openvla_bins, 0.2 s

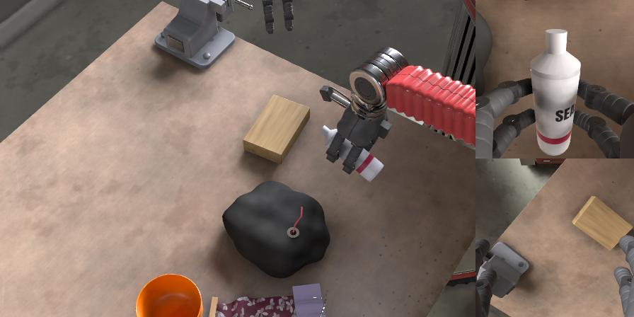R 69 -311 1249, 8 58 81, 14 80 -58, 126, tips 18 -74 147, 18 74 147, -18 74 147, -18 -74 147. L 217 -14 1217, -4 49 87, 62 -67 41, 34, tips 18 25 146, 18 -25 146, -18 -26 146, -18 26 146. Camera 1095, -8 -58 -81

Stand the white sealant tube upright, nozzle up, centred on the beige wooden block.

128 128 128 128 128 128 255 128 128 128 128 128 128 128 128 128 128 128 128 113 111 127 146 112 139 39 128 128 128 128 128 128 128 128 128 128 128 128
